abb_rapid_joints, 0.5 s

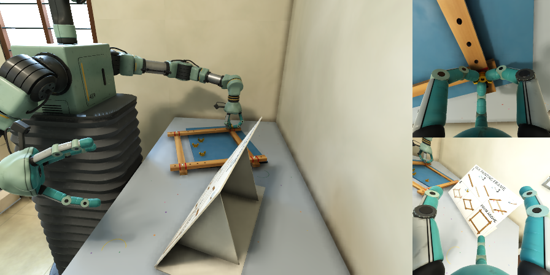R joints -36 27 64 132 -82 71 -156, 294 -396 244, 86 50 -7, 50 -86 -4, 142, tips 0 -82 147, 71 41 147, -71 41 147. L joints 79 41 -90 55 -121 95 103, 605 391 39, 0 0 -100, -45 89 0, 15, tips 0 17 132, 12 -6 132, -14 -7 133. Torso joints 382. Base. Camera 583 -795 500, -9 91 -41, 99 11 1
T_ROB_R: MoveAbsJ [-35.5,27.3,64.1,131.9,-82.4,71.0,-155.5], vmax, fine, tool0;
T_ROB_R: g_MoveTo 142.1;
T_ROB_R: Set_thumb [0.0,-81.8,146.7];
T_ROB_R: Set_index [70.7,40.8,146.7];
T_ROB_R: Set_middle [-70.7,40.8,146.7];
T_ROB_L: MoveAbsJ [79.2,40.7,-90.4,55.1,-120.9,95.0,102.7], vmax, fine, tool0;
T_ROB_L: g_MoveTo 14.7;
T_ROB_L: Set_thumb [0.0,17.2,132.0];
T_ROB_L: Set_index [11.9,-6.3,132.0];
T_ROB_L: Set_middle [-13.6,-7.2,133.3];
Set_torso [382.1];
Set_base [0.0,0.0,0.0];

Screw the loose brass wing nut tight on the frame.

T_ROB_L: MoveAbsJ [82.4,40.8,-97.9,55.6,-114.6,91.0,29.4], vmax, fine, tool0;
T_ROB_L: g_MoveTo 0.1;
T_ROB_L: Set_thumb [0.0,12.7,129.0];
T_ROB_L: Set_index [4.4,-2.3,127.0];
T_ROB_L: Set_middle [-4.1,-2.2,126.8];
Set_base [0.0,0.2,0.0];
